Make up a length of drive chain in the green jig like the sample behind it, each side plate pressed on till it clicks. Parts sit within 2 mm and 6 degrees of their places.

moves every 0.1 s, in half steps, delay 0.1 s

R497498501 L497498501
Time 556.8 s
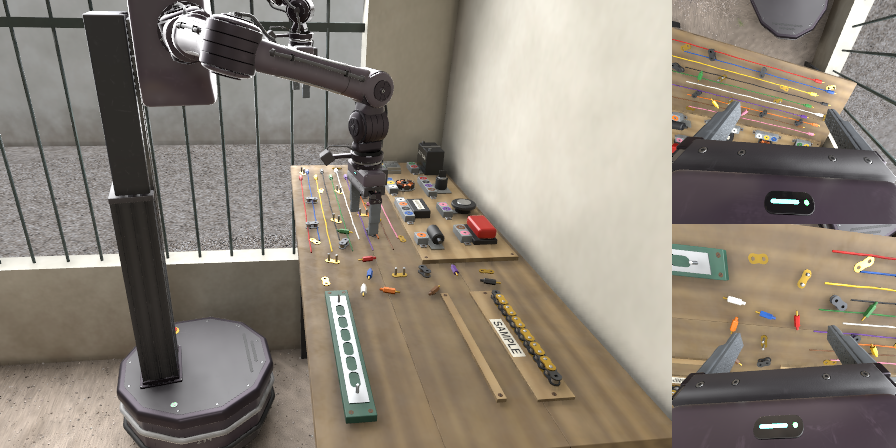C526 R516622499500600500471500596110e453527469 L475574609500600500471500596110e419463651

R497504501 L497504501
R497518501e506518502 L497518503e505520497
R497530501e504534501 L497534503e503538499
R497536501e502542501 L497538501e501544498
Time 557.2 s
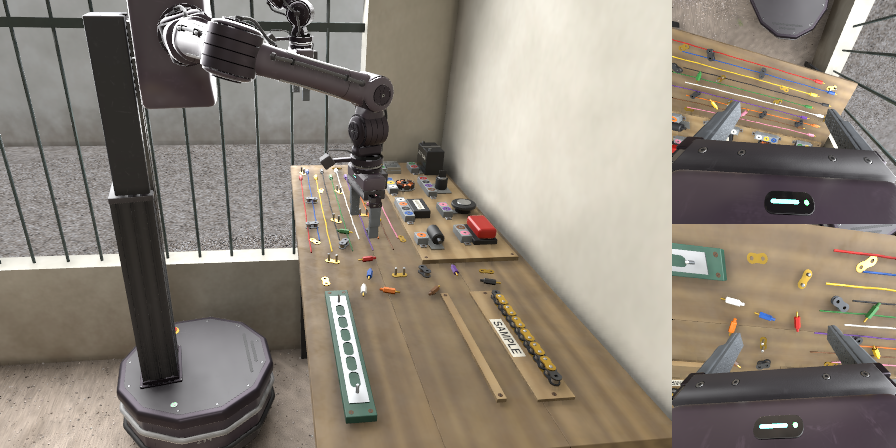C526 R516626499500600500471500596110e454529469 L475577609500600500471500596110e419464651

R497528501e504534501 L497528501e501536498
R496516501e504518501 L497514501e503520499
hold
hold
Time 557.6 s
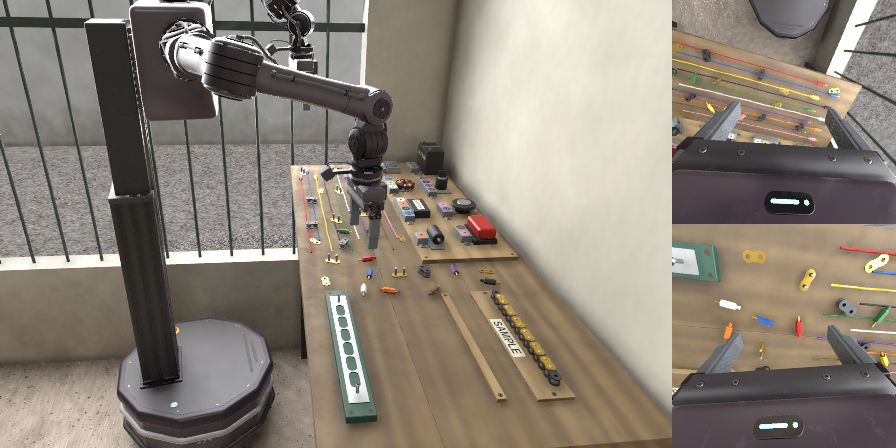C526 R516631499500600500471500596110e453536469 L475582609500600500471500596110e419472651

hold
R497498501
L497500501
B500497499
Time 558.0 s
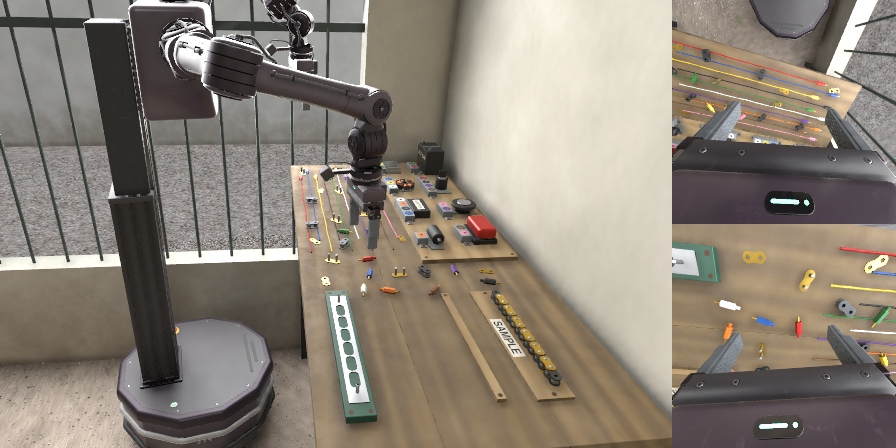C526 R516631499500600500471500596110e453536469 L475583609500600500471500596110e419472651

B501489497
B501479495
B501470493
B502463491
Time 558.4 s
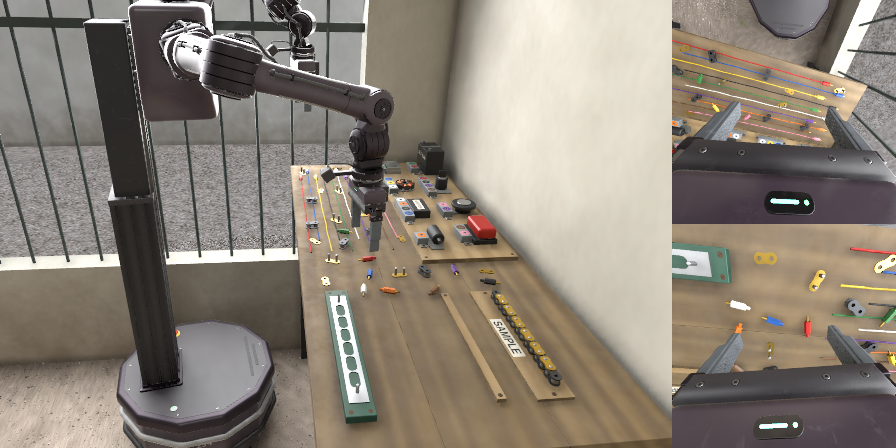C526 R517630493500600500472500596110e454536464 L477583604500600500472500596110e421472646

B502456489
B502452488
B502450488
B503450488
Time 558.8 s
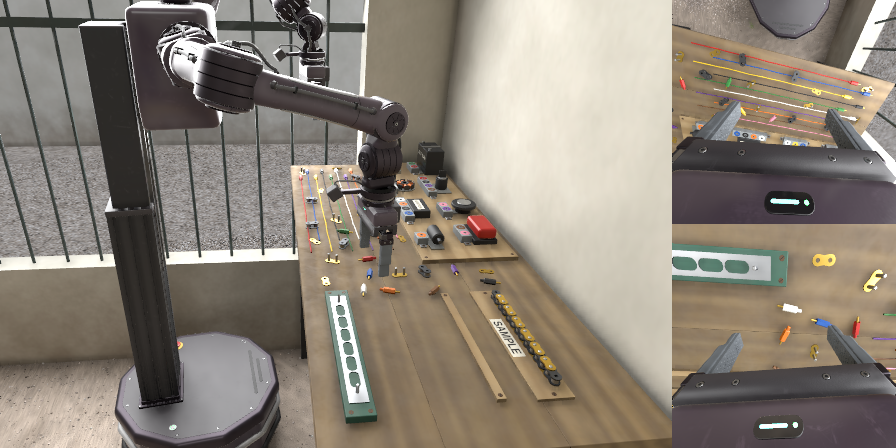C526 R521631468500600500475500597110e456536444 L484583580500600500475500597110e429472627

B502451488
B502455488
B502459490
B502466492
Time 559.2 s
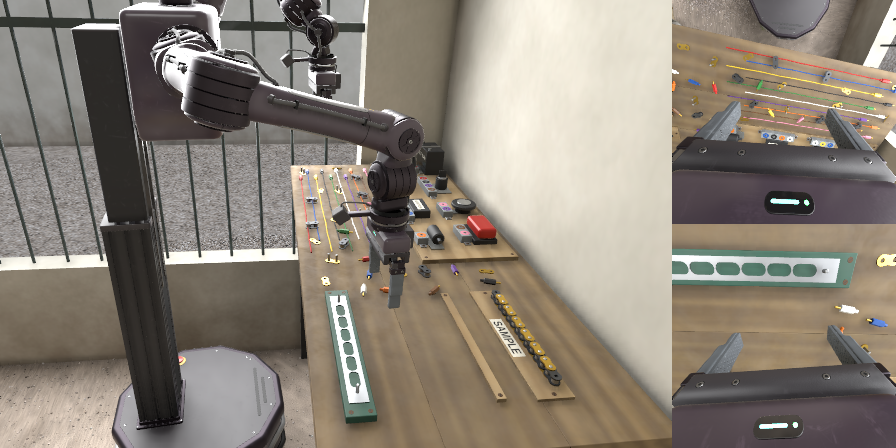C526 R523631443500600500479500598110e458536421 L491583556500600500479500598110e438472606

B501474494
B501483495
B500492498
hold
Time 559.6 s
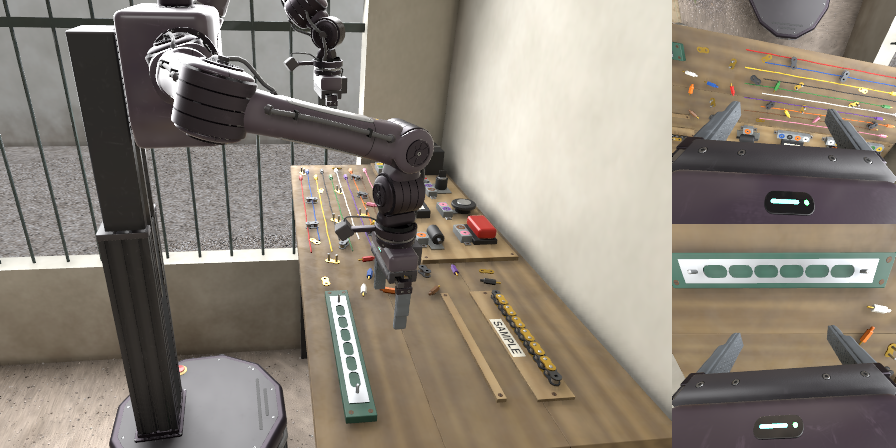C526 R524631431500600500480500598110e459536408 L494583545500600500480500598110e442472593

hold
hold
hold
hold
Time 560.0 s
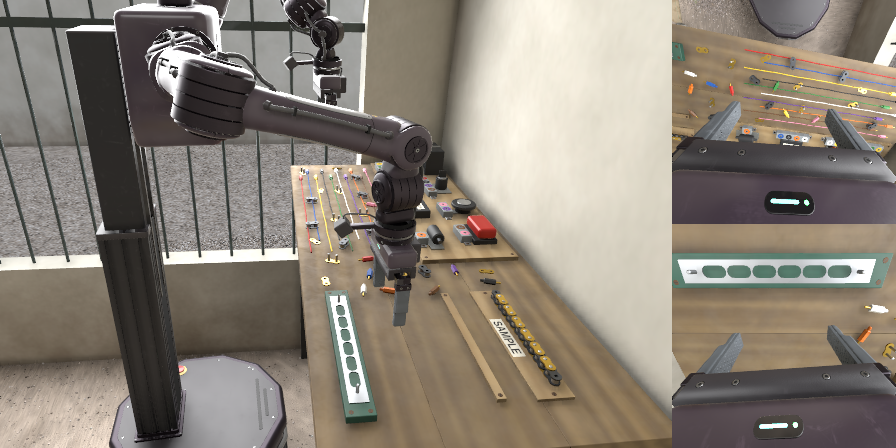C526 R524630432500600500480500598110e459536408 L494583546500600500480500598110e442472593

hold
hold
hold
hold
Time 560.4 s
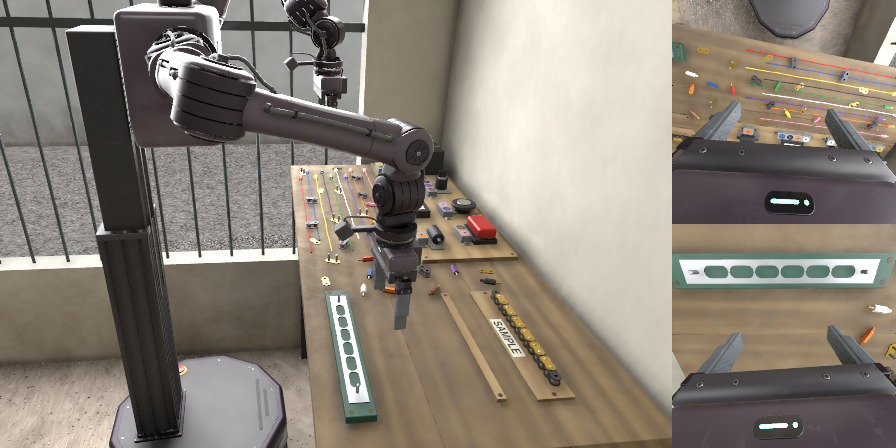C526 R524631431500600500480500598110e459536408 L494583545500600500480500598110e443472592

R502500524500500500480 L496498524500478500500
R508504545500502500460 L495500545500454500500e516514552
R514504572500502500460 L496500562500436500500e525528582
R519504593500502500460 L494500574500426500500e522536592
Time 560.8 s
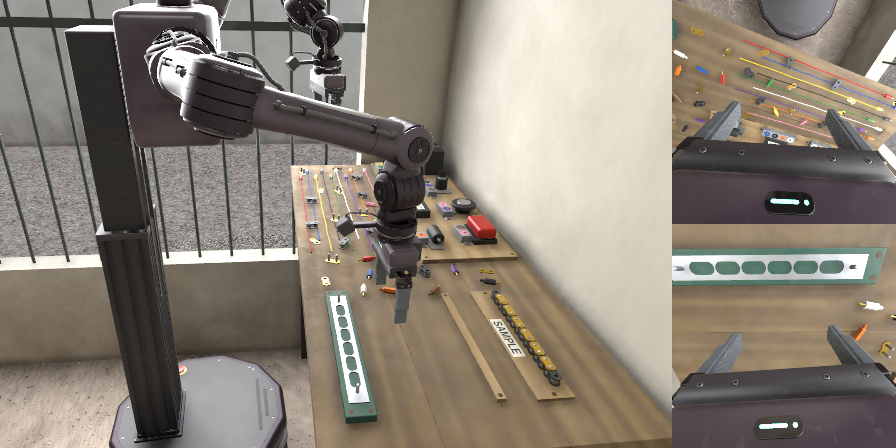C526 R526632440500600500481500598110e465535411 L494583553500600500452500588110e445475603

R523506607500502500500 L495500577500424500500e509536585
R523508609501504498460 L494500574500424500500e502536577
R521510608501504498460 L492498573500422500500e493530565
R521510606500504500460 L491498571502424501500e489532564
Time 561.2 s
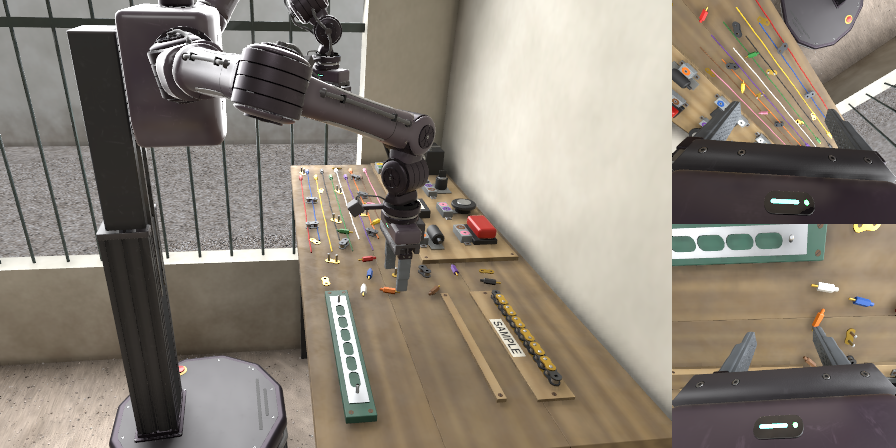C526 R531634464500600500484500599070e480533421 L493583570500600499411500545110e444482622

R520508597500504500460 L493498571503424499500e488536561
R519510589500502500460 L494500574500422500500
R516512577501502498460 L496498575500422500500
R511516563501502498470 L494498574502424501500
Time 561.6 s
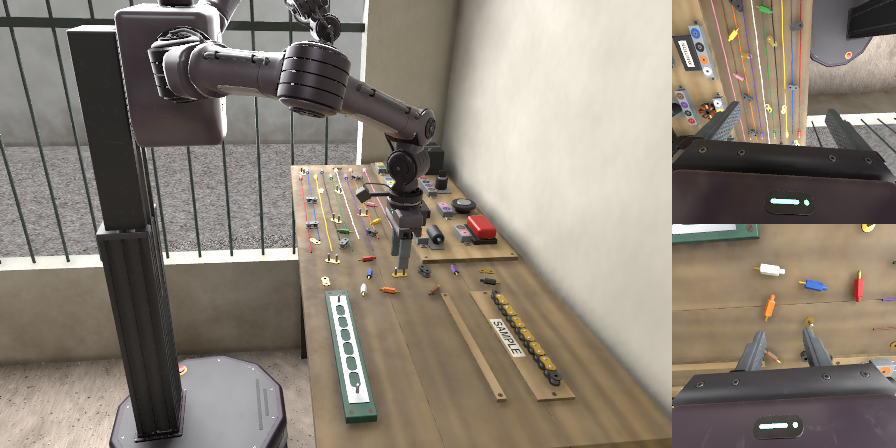C526 R536637484500600499486501599033e491534434 L492583586500600499401500487110e438489635

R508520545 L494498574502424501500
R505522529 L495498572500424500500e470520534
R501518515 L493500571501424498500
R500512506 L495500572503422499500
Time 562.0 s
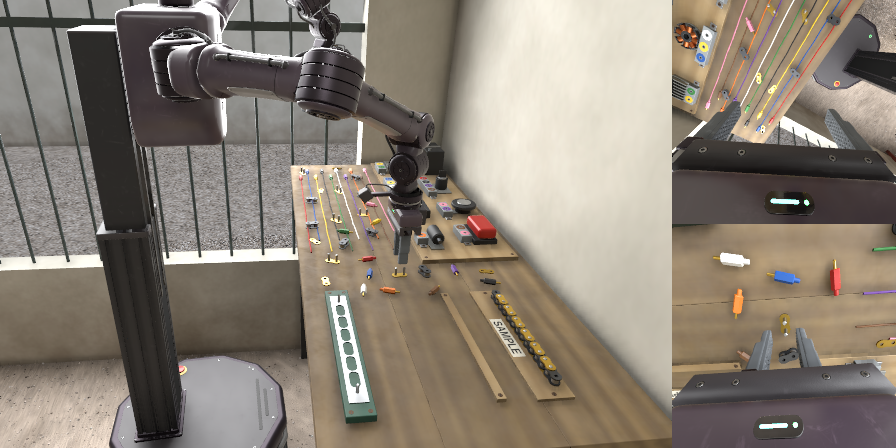C526 R537641491500600500487500599030e495537440 L491583601500600499420499439110e432493642

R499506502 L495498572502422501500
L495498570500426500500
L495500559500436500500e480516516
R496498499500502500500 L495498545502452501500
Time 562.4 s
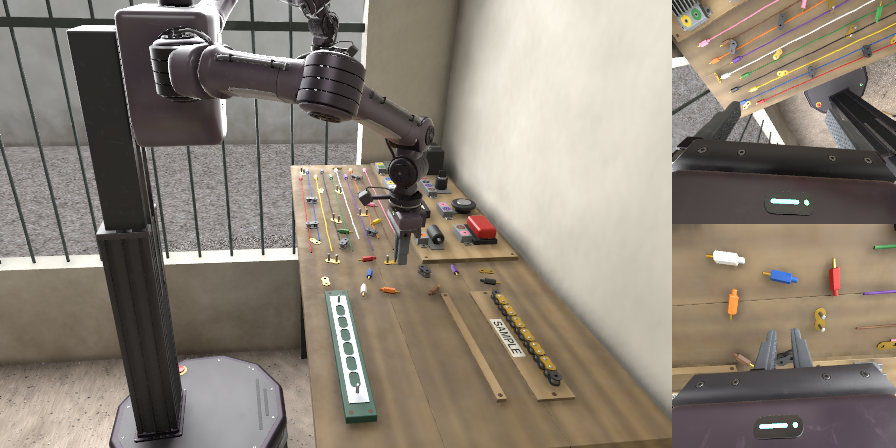C526 R537643492500600500487500599017e496538441 L490583618500600499472499404110e424500650

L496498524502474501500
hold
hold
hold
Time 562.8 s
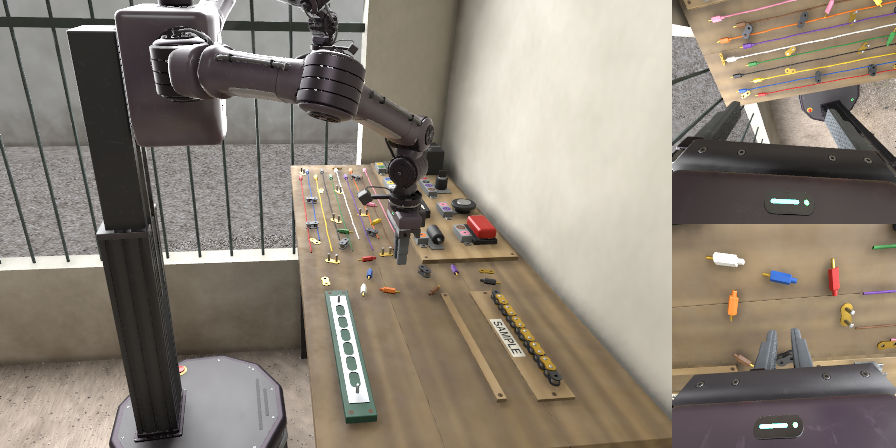C526 R537643492500600500488500599017e496538441 L490583621500600500484500401110e422501651

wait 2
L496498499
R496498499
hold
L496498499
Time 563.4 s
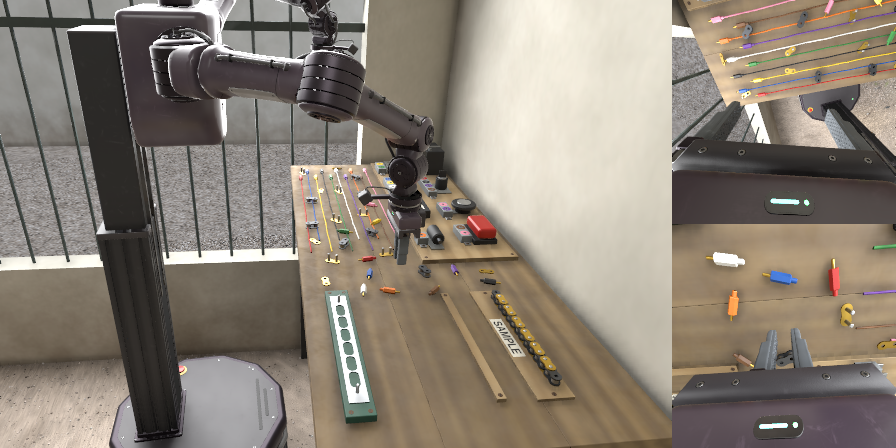C526 R537643492500600500488500599017e496538441 L490583621500600500483500401110e423501651

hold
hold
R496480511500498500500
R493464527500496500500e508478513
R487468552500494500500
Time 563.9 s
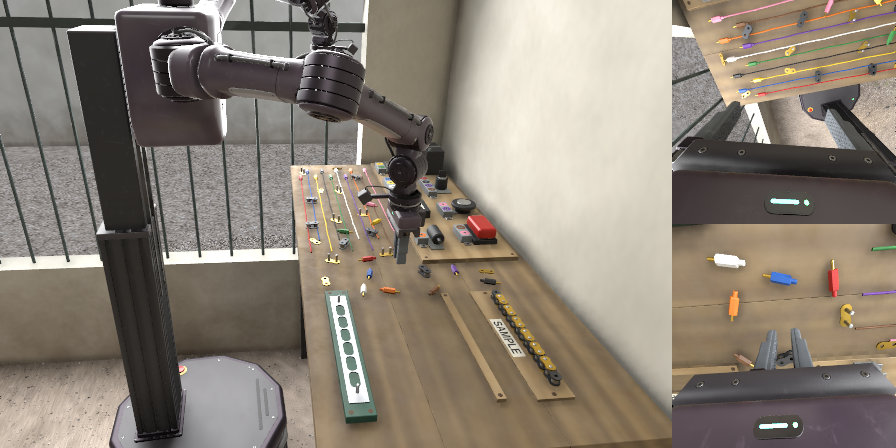C526 R537640493500600500487500599017e496536442 L490583621500600500483500401110e422501651

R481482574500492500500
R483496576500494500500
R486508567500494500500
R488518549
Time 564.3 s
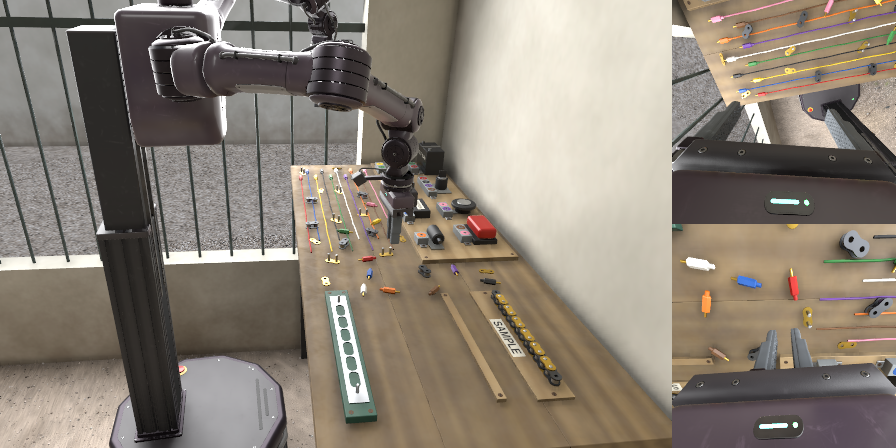C526 R533637508500600500482500598017e500536452 L490583621500600500483500401110e423501651

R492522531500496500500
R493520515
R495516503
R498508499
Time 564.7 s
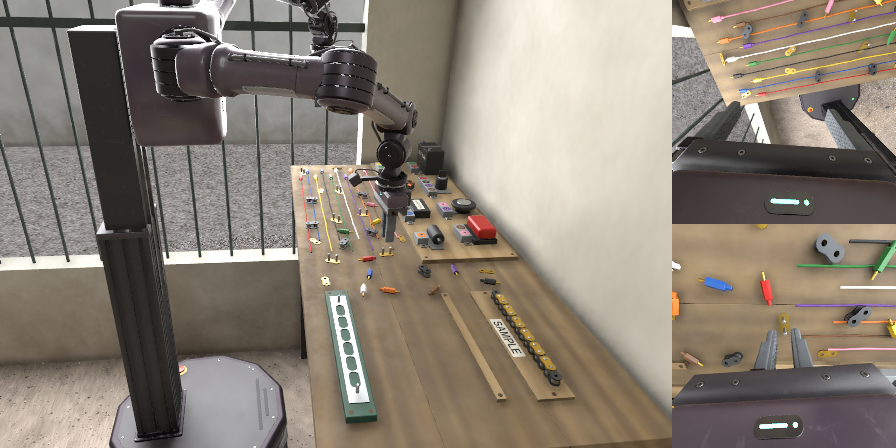C526 R532641515500600499479501598017e502539456 L490583621500600500483500401110e422501651

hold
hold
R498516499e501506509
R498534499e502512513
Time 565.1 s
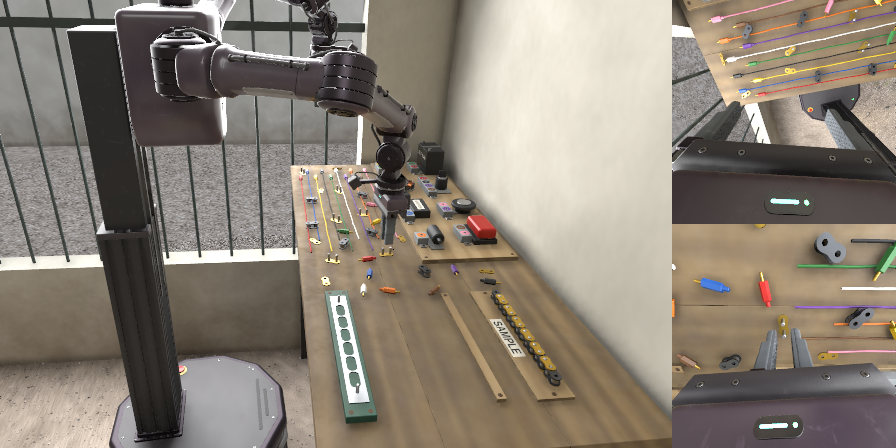C526 R532642515500600500479500598017e502539456 L490583621500600500483500401110e422501651

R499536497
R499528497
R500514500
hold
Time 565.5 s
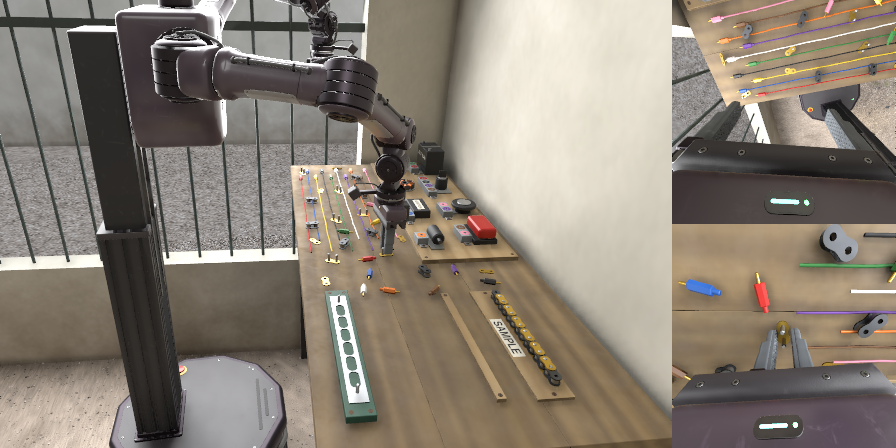C526 R532650515500600500479500598017e502543459 L490583621500600500483500401110e422501651

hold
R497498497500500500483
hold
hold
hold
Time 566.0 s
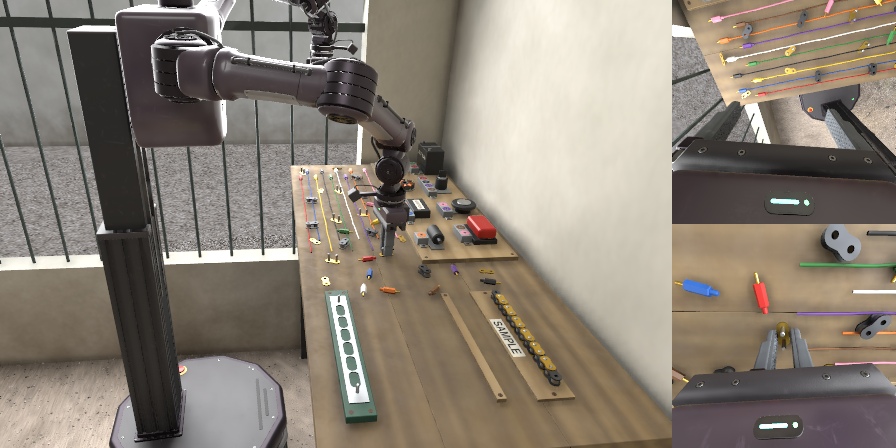C526 R532650515500600500479500598015e502543458 L489583621500600500483500401110e422501651

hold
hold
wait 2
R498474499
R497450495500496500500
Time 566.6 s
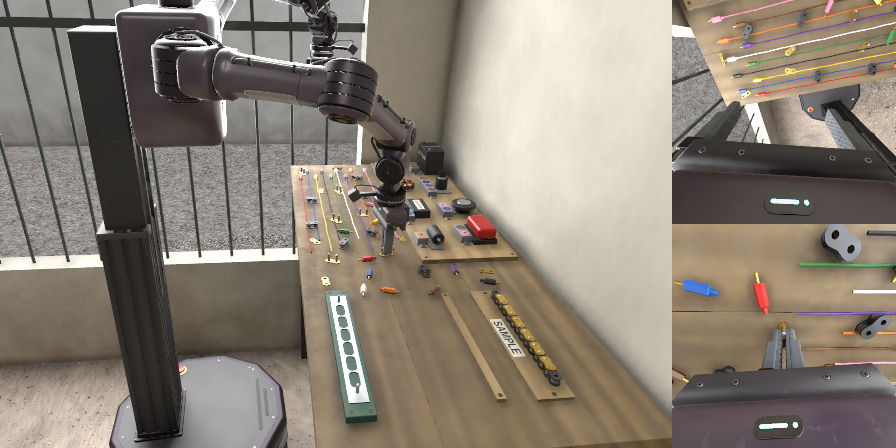C526 R532650515500600500479500598005e502543458 L490583621500600500483500401110e422501651

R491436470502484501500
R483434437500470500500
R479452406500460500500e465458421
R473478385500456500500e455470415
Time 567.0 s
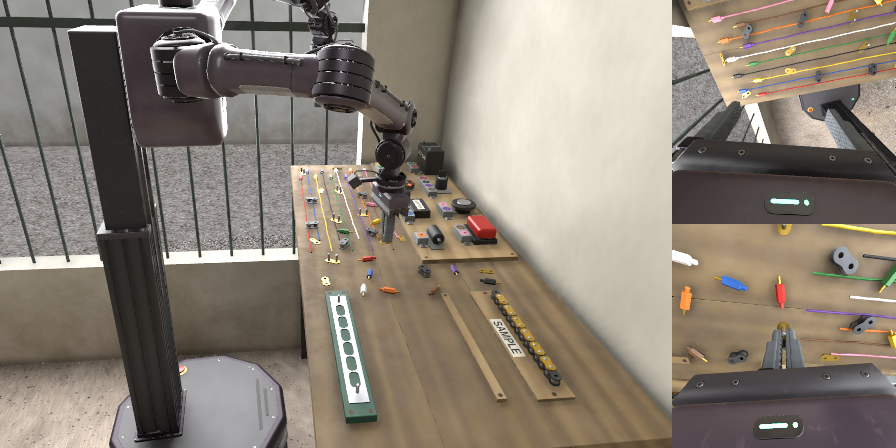C526 R531638508500600500467500595005e499535449 L490583621500600500483500401110e422501651

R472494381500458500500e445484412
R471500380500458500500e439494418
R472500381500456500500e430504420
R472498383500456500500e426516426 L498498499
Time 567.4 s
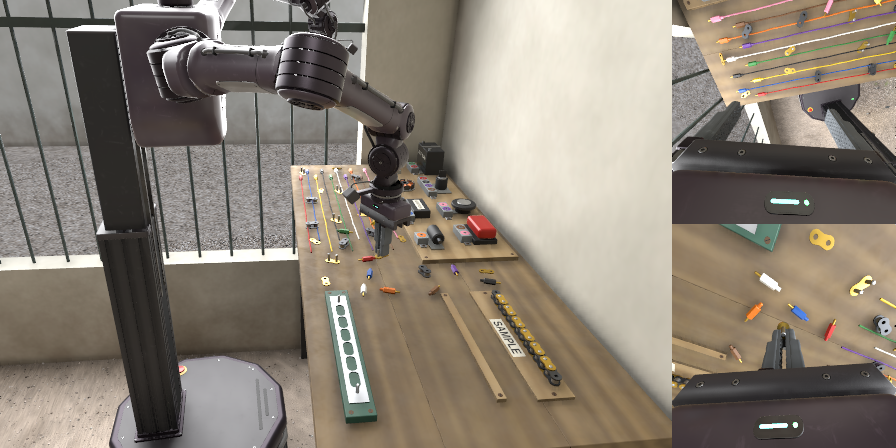C526 R525635483500600500438500579005e487531429 L490583621500600500483500401110e422501651

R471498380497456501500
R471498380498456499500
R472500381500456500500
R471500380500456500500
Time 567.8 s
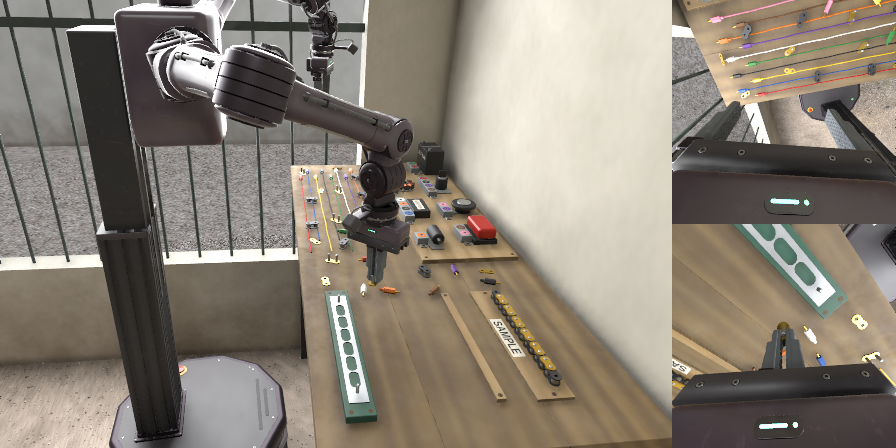C526 R520635456500600501416500554005e468534413 L490582620500600500483500401110e423501651

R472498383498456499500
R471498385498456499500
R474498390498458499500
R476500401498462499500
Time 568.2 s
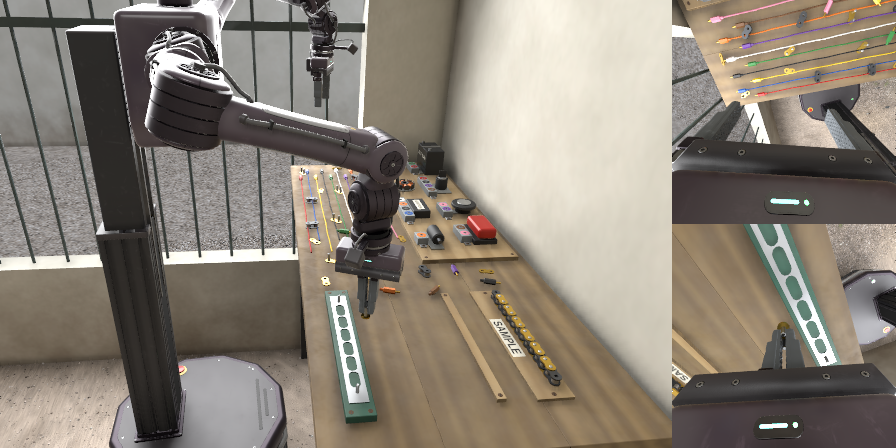C526 R514635430500600501403500524005e450539405 L490582620500600500483500401110e423501651

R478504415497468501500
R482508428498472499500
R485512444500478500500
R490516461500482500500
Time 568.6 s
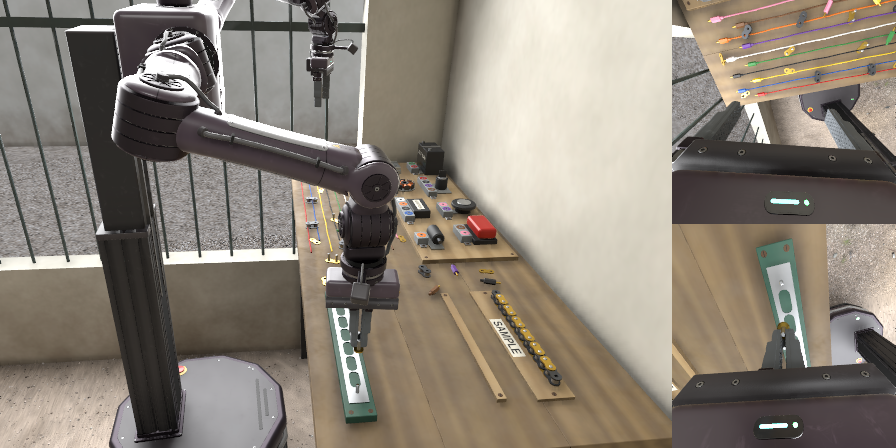C526 R510636410500600500400500499005e441542403 L490582620500600500483500401110e423501651

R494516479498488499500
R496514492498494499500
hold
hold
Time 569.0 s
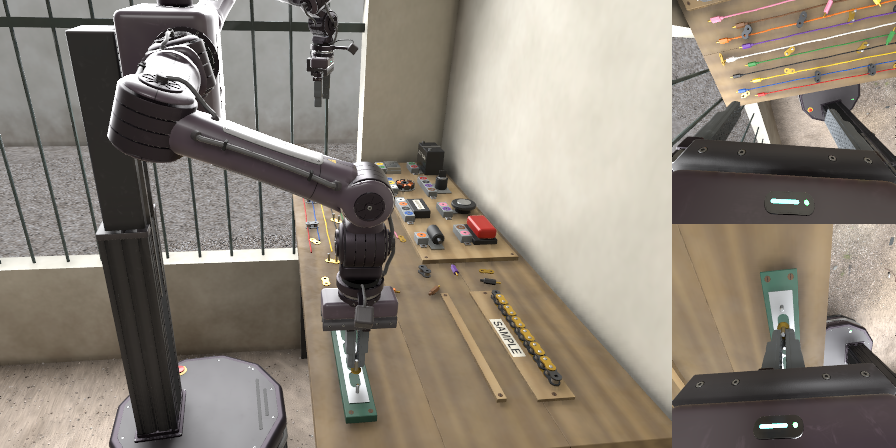C526 R509640404500600500401500489005e441542403 L490582620500600500483500401110e423501651

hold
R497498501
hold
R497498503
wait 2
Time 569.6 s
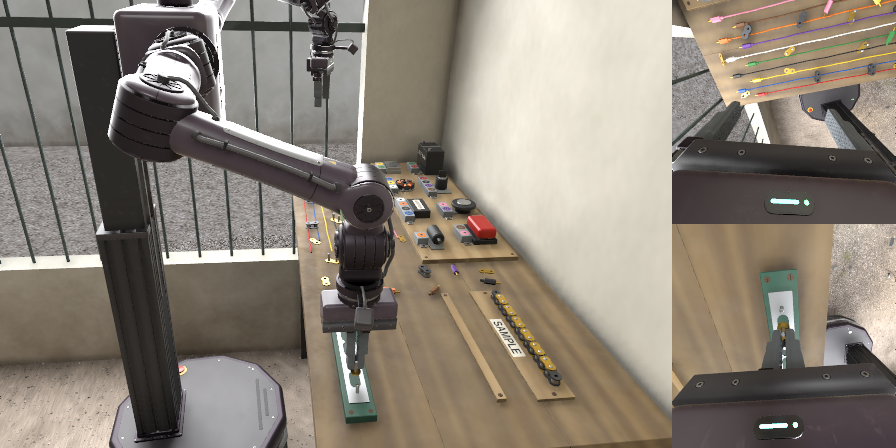C526 R509640404500600500401500489005e441542403 L490582620500600500483500401110e423501651

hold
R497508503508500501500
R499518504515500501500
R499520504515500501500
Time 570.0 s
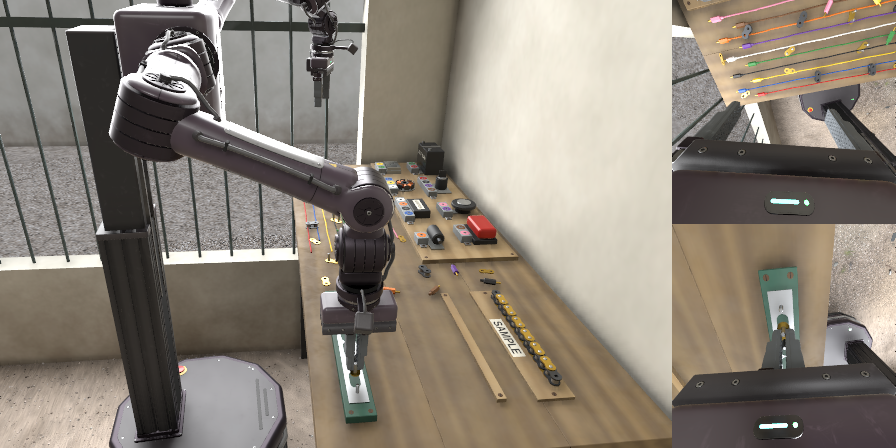C526 R508642404499600504401499489005e442541403 L490582620500600500483500401110e423501651

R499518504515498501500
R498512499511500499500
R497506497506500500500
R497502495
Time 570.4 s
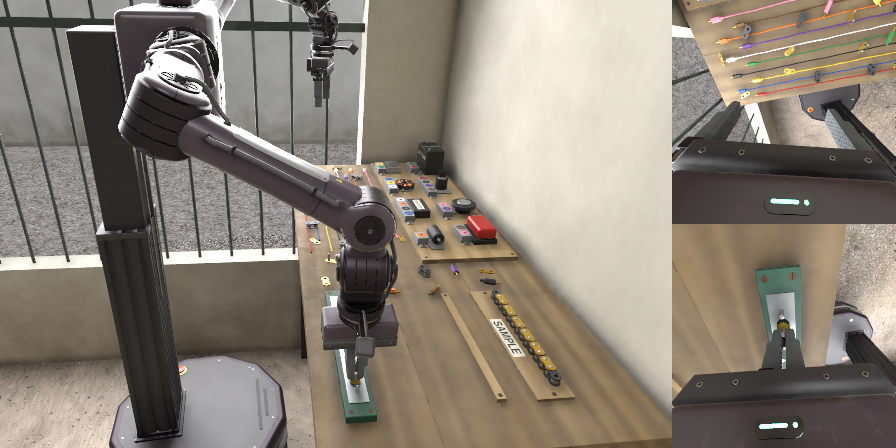C526 R509646404498599514401500489005e445541403 L490582620500600500483500401110e423501651

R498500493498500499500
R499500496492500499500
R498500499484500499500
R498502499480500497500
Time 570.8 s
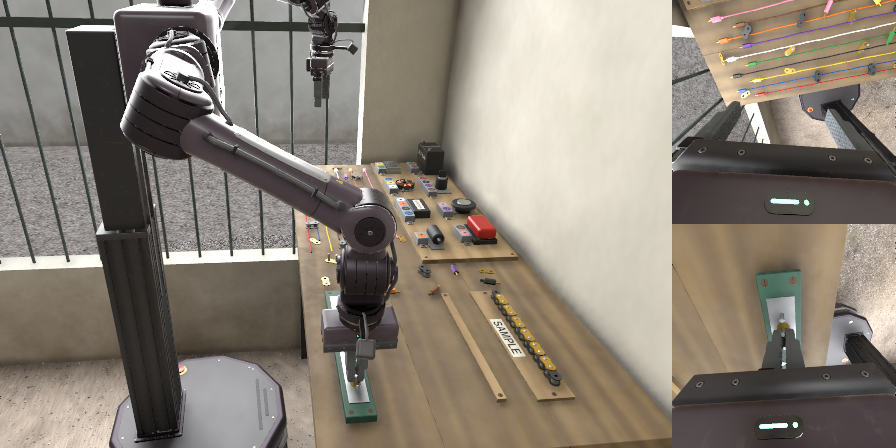C526 R509646403498599510401500488005e445541404 L490582621500600500483500401110e423501651

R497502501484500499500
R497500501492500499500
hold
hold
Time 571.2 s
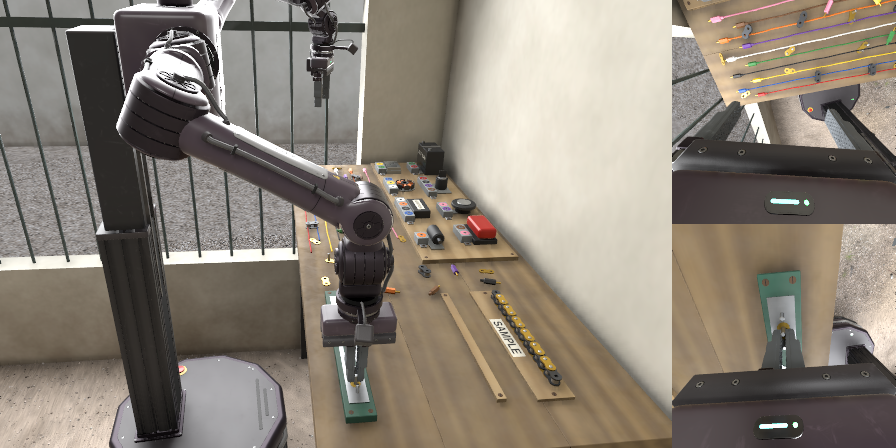C526 R509647403500600501401500488005e444541403 L490582620500600500483500401110e423501651

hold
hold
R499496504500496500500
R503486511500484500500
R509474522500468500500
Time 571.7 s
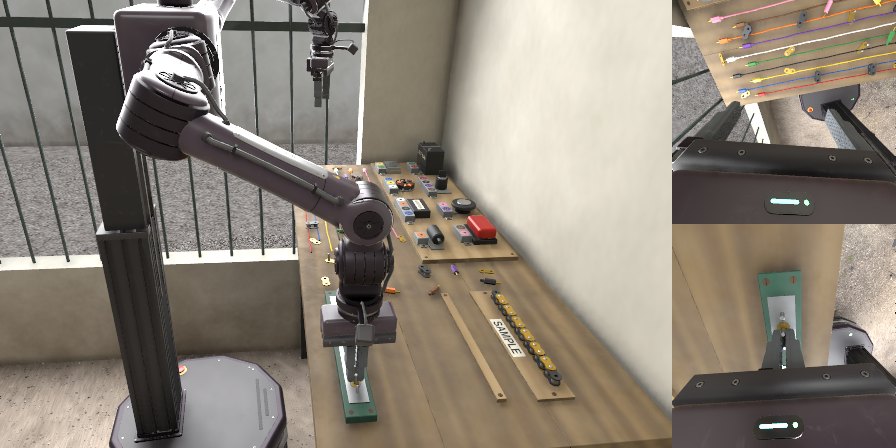C526 R509646404500600500401500486005e444541403 L490582620500600500483500401110e423501651

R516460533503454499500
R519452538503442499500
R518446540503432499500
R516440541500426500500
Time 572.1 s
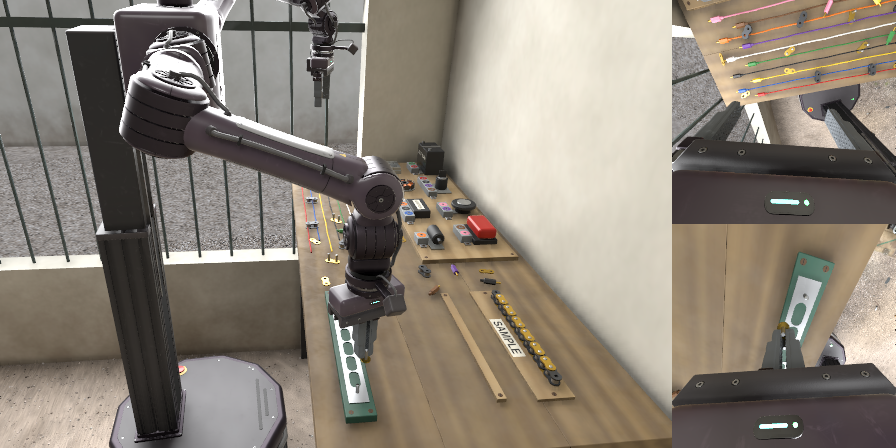C526 R513638411500600502414501449005e445541403 L490582620500600500483500401110e423501651

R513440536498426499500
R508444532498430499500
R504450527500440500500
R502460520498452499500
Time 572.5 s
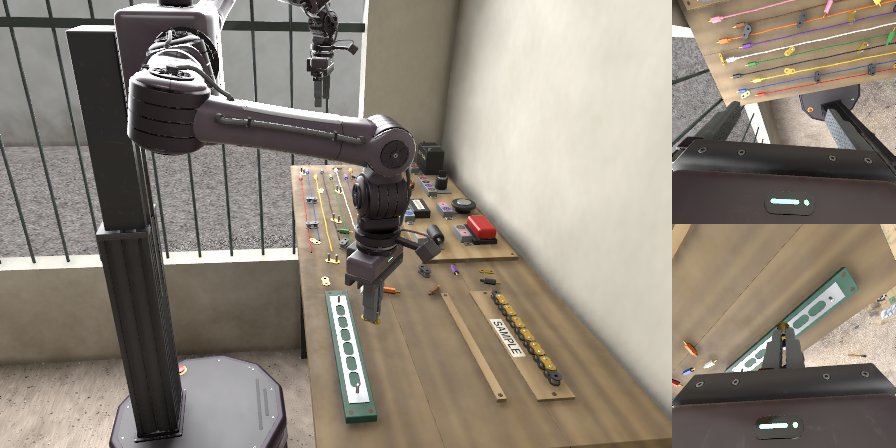C526 R516625418500600501453500412005e446540404 L490582620500600500483500401110e423501651

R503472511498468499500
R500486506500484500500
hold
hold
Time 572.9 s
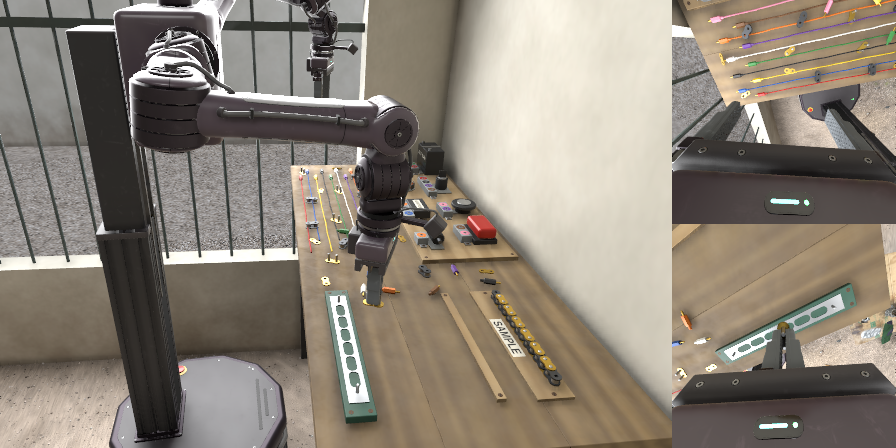C526 R516621420500600500472500404005e446539404 L490582620500600500483500401110e423501651

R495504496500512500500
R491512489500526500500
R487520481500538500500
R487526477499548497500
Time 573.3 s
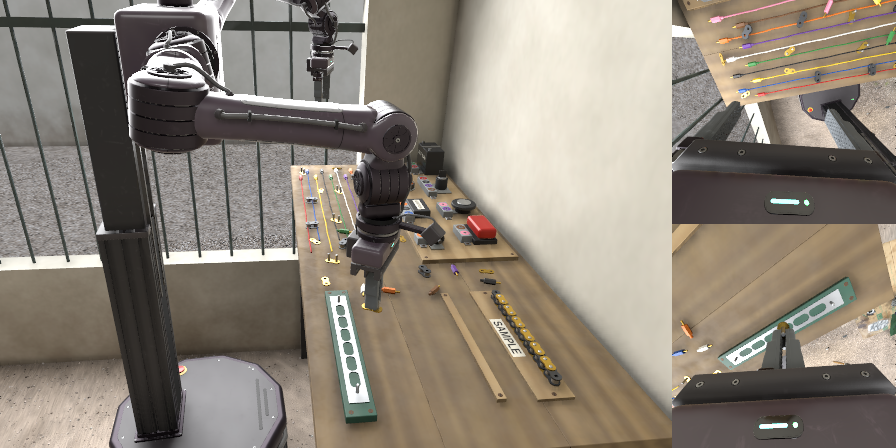C526 R515623418499600500460500409005e446539404 L490582620500600500483500401110e423501651

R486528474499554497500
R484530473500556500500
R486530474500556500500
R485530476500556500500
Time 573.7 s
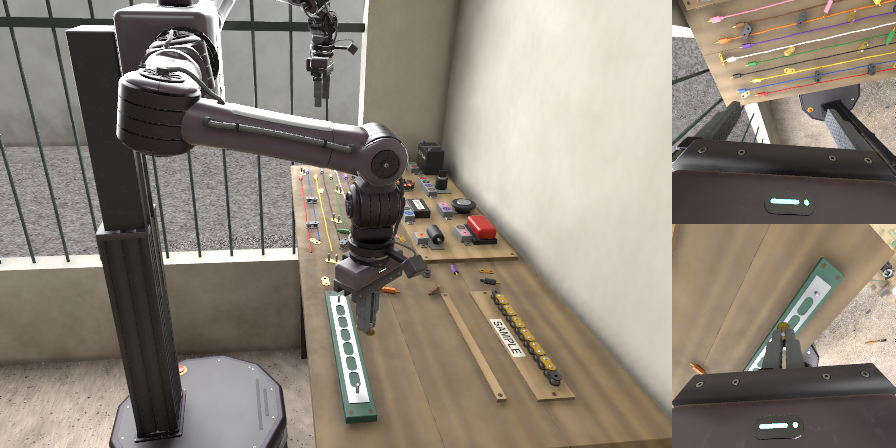C526 R512631412500600500423500437005e443540403 L490582620500600500483500401110e423501651

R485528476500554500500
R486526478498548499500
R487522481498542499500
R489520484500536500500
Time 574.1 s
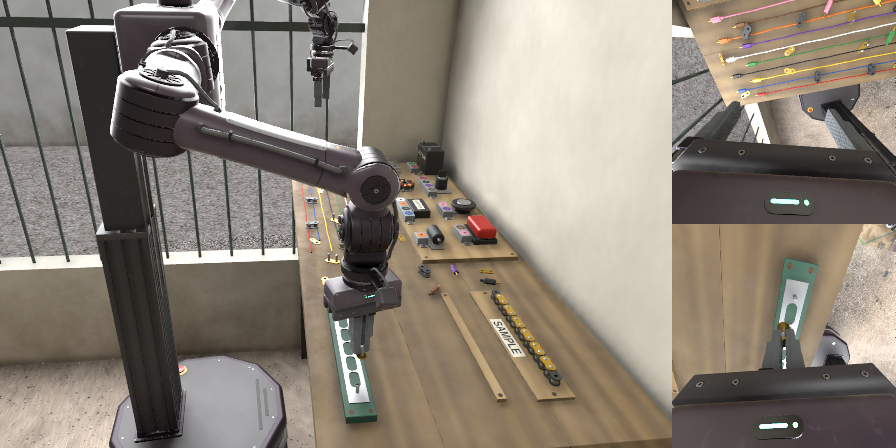C526 R510637406500600500405500470005e441540403 L490582620500600500483500401110e423501651

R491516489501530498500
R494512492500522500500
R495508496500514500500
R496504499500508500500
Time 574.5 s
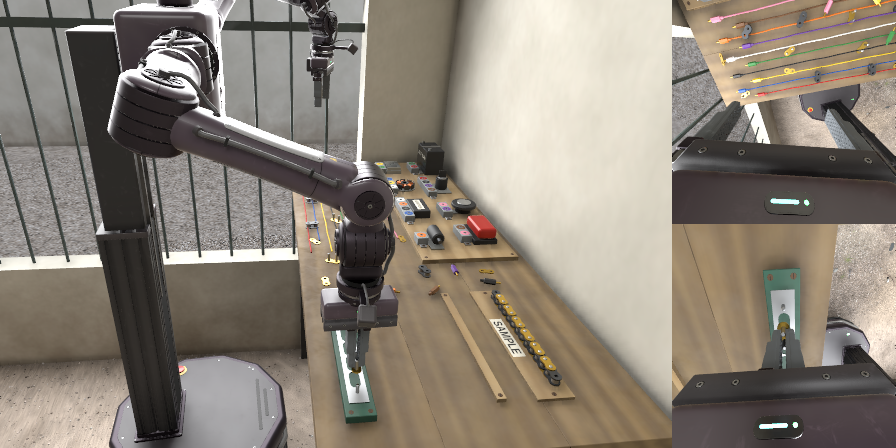C526 R509640404500600500401500487005e442540403 L490582620500600500483500401110e423501651

hold
R497498501
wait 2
R499508504506500500500
R499518504513500500500
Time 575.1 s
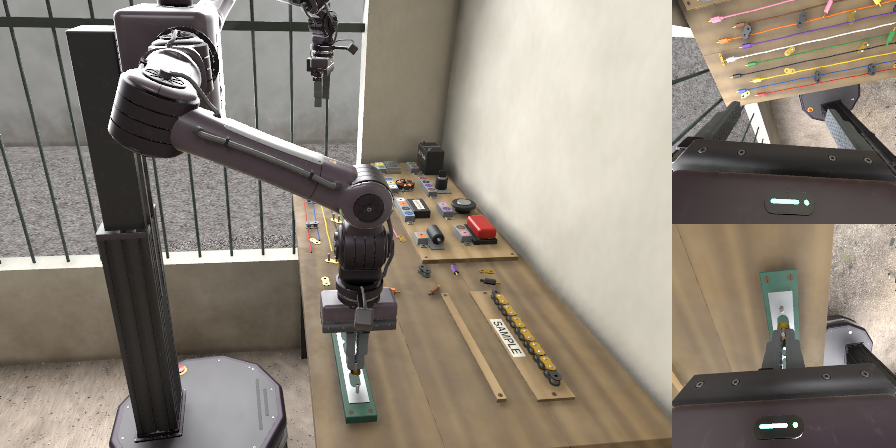C526 R509641404500600501401500489005e442540403 L490582620500600500483500401110e423501651

R499520504515500501500
R497516503515500501500
R498510499510500501500
R499506497506500500500
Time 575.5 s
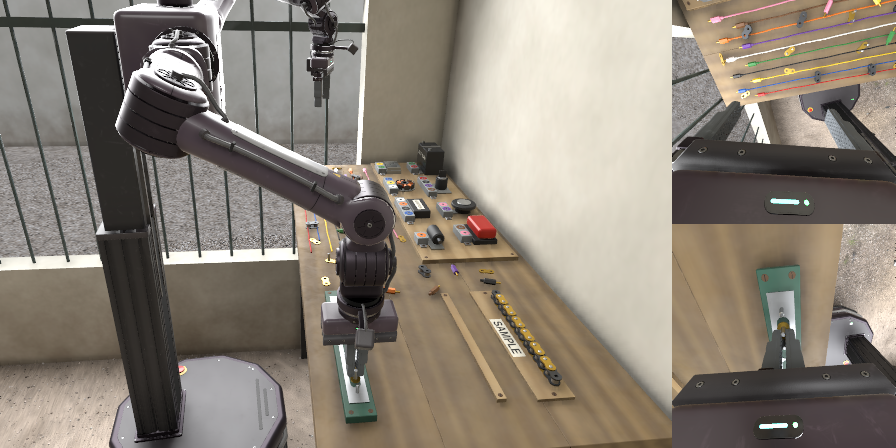C526 R509645404499599511401500489005e445540403 L490582620500600500483500401110e423501651

R497504497
R496502492
R499500496492500499500
R499500497482500498500
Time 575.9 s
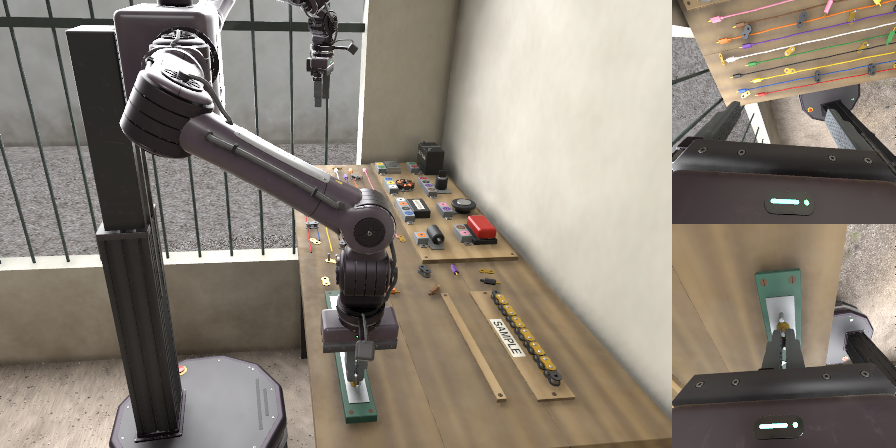C526 R509646403499599513401500489005e445540404 L490582620500600500483500401110e423501651

R498502499480500497500
R497502501484502499500
hold
R498500499498500499500
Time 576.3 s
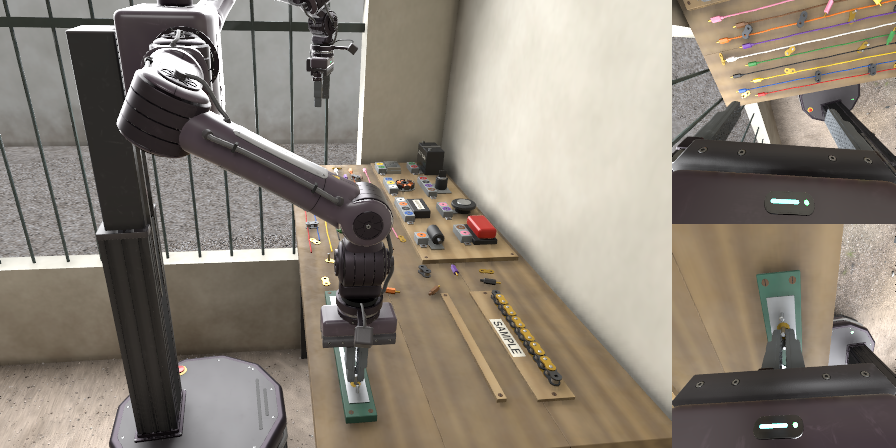C526 R509647403500600500401500489005e444540403 L490582621500600500483500401110e423501651

hold
hold
R497498501
hold
hold
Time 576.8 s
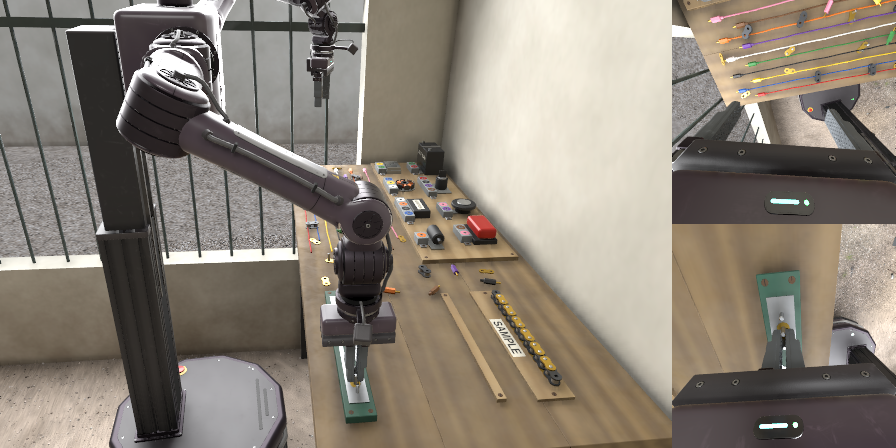C526 R509647403500600500401500489005e444540403 L490582620500600500483500401110e423501651

hold
R497498501500500500512
hold
hold
hold
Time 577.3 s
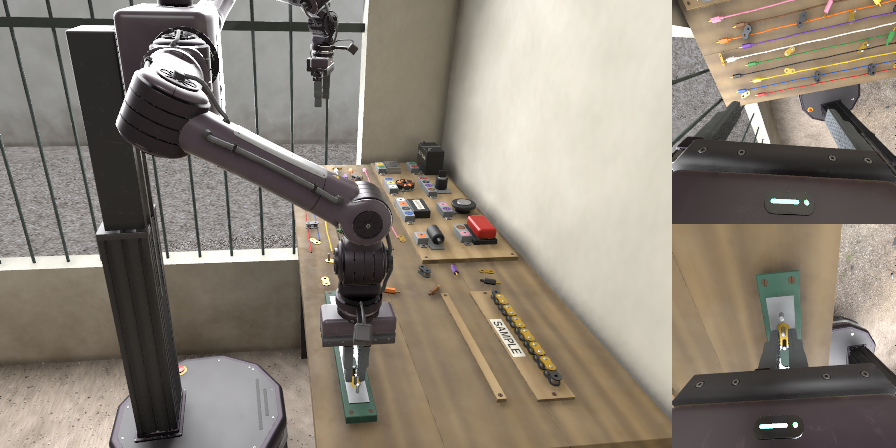C526 R509647403500600500401500489016e444540403 L490582620500600500483500401110e423501651

R499490502
R499468502500498500500
R496452520500490500500
R491454558498478499500
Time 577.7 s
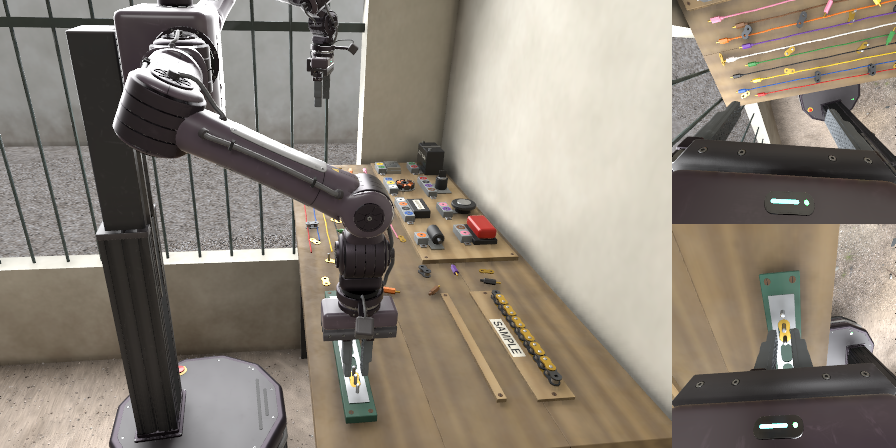C526 R509641405500600500401500486017e442540403 L490582620500600500483500401110e423501651

R490466594498468499500
R490482613500464500500
R489494621502462501500
R488498623502462501500
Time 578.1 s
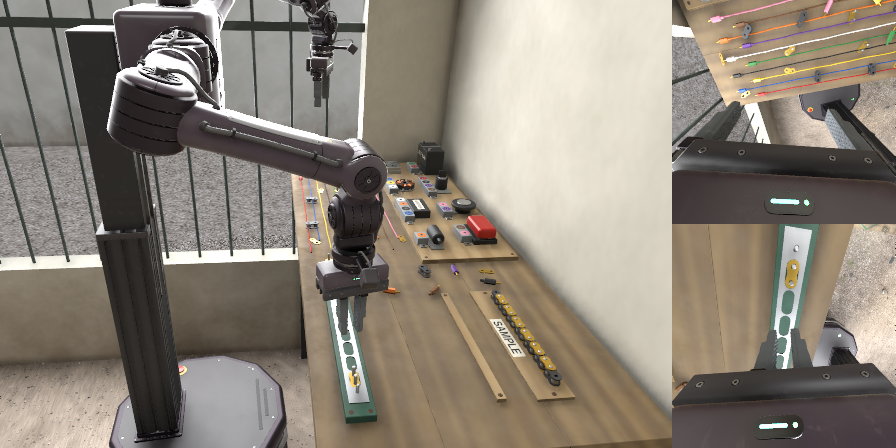C526 R507637425500600499407500464017e441540403 L489582620500600500483500401110e423501651

R488498623500462500500
R487498620500462500500
R487498620500462500500
R488498623502462501500e588498532
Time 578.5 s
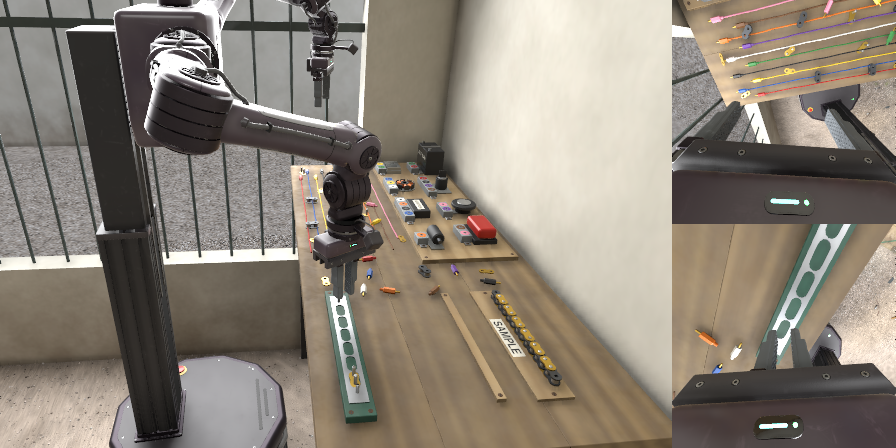C526 R504637451500600499421500438017e452540405 L490582620500600500483500401110e423501651

R488500623502462501500e595494543
R490498619500462500500
R488498616500464500500
R488500610500466500500
